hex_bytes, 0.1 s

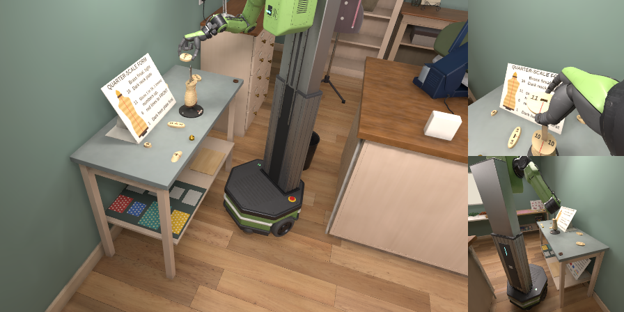R -188 709 1609, -25 83 -50, -96 -17 20, 33, tips 16 14 124, 15 80 125, 7 45 63, -10 43 56. Base. Camera 1811, 4 64 77, 100 -6 0

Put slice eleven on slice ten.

7BE7BC81D8307BD891CEC800800800800800800800800800800800800800800800
